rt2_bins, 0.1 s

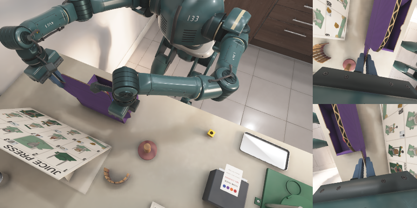R 603 -217 1025, -3 19 -98, 99 16 1, 9. L 561 46 1024, 3 -18 -98, -99 -16 -1, 8. Base. Camera 714 274 1604, -37 -23 -90, -56 83 2

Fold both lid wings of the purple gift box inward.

0 128 128 128 128 128 128 228 128 128 128 128 128 128 229 128 128 128
